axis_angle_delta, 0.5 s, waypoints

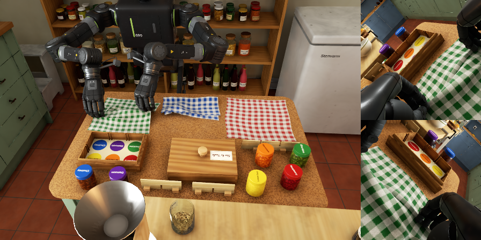R 629 -95 882, 1 0 -100, 98 20 1, 32, tips 15 23 124, 21 70 126, 4 70 125, -13 71 122, -28 73 109. L 629 88 911, 1 0 -100, -96 29 -1, 0, tips 16 -49 119, 22 -53 125, 4 -52 124, -13 -48 122, -28 -50 109. Base. Camera 1470 339 1590, -75 -10 -66, -10 99 -3

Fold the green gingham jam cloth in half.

right position: 0.0 0.0 -0.3; rotation: -0.24 0.64 0.73 0.1; gripper: 2.5; thumb: 0.0 0.3 0.0; index: 0.0 -0.3 0.0; middle: 0.0 -0.2 0.0; ring: 0.0 -0.3 0.0; little: 0.1 -0.3 0.0
left position: 0.0 0.0 0.0; rotation: -0.44 -0.90 -0.06 0.1; gripper: 0.0; thumb: 0.2 -1.5 -0.8; index: -0.2 1.5 -0.7; middle: 0.0 0.5 -0.3; ring: 0.0 -0.1 0.0; little: 0.0 -0.1 0.0
base: 0.0 0.0 0.0
